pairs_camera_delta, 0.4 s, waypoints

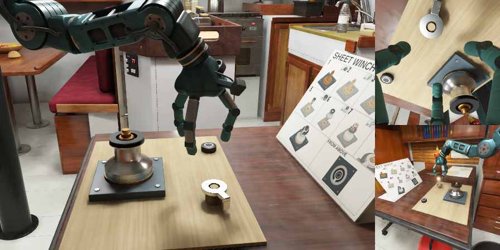R 25 24 682, 0 93 36, -98 7 -19, 85, tips 0 -51 152, 44 25 152, -44 25 153. Base. Camera 417, -1 -93 -36

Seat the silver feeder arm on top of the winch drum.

position x=+28 y=+14 z=-9 rotation rx=+0.1 ry=-0.3 rz=-0.7 grip=+1 thumb thumb_x=+0 thumb_y=-1 thumb_z=+0 index index_x=+1 index_y=+0 index_z=+0 middle middle_x=+0 middle_y=+0 middle_z=+0 | base forward=-1 left=+0 turn_left=+0.0
